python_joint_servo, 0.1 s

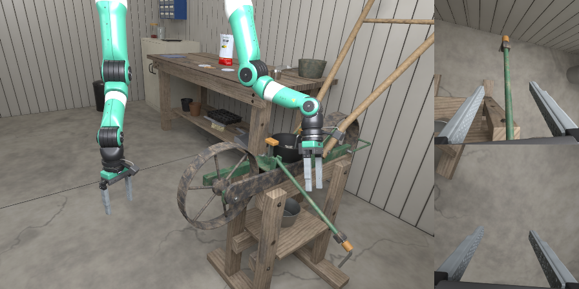R joints 0 2 54 0 -54 127, 226 -200 558, 3 0 -100, 79 -61 2, 80. L joints 43 12 68 -158 61 -8, 351 416 685, 47 -1 -88, 60 -74 32, 80. Torso joints 347. Base. Camera 996 12 1133, -90 13 -42, 13 99 4
right.servo_j([0.006, 0.035, 0.939, 0.006, -0.948, 2.214])
right.gripper.move(0.080)
left.servo_j([0.746, 0.210, 1.185, -2.760, 1.059, -0.135])
left.gripper.move(0.080)
torso.move(0.347)
base.move(0.000, 0.000, 0.000)

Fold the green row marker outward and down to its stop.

right.servo_j([0.006, 0.034, 0.939, 0.006, -0.947, 2.213])
left.servo_j([0.775, 0.142, 1.438, -2.779, 1.244, -0.091])
